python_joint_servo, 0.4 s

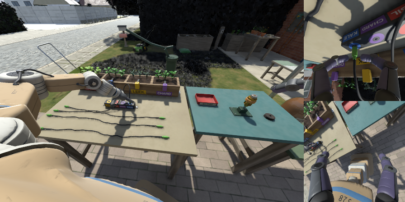R joints 146 36 -88 112 -84 35 -84, 359 -178 1218, 37 24 -90, -13 -94 -31, 126, tips 0 -74 146, 0 74 147. L joints 79 71 -94 95 -37 -11 9, 503 443 865, 59 -12 -80, 16 99 -3, 26, tips 0 22 130, 0 -21 130. Torso joints 483. Base. Head 29 42. Camera 95 41 1359, 65 35 -67, 48 -88 0
right.servo_j([2.553, 0.636, -1.541, 1.956, -1.464, 0.605, -1.462])
right.gripper.move(0.126)
right.move_thumb(0.000, -0.074, 0.146)
right.move_index(0.000, 0.074, 0.147)
left.servo_j([1.379, 1.245, -1.646, 1.666, -0.654, -0.200, 0.160])
left.gripper.move(0.026)
left.move_thumb(0.000, 0.022, 0.130)
left.move_index(0.000, -0.021, 0.130)
torso.move(0.483)
base.move(0.000, 0.000, 0.000)
head.move(0.498, 0.733)

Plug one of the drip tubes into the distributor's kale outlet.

left.servo_j([1.373, 1.233, -1.648, 1.654, -0.647, -0.201, 0.159])
left.gripper.move(0.007)
left.move_thumb(0.000, 0.017, 0.128)
left.move_index(0.000, -0.012, 0.129)
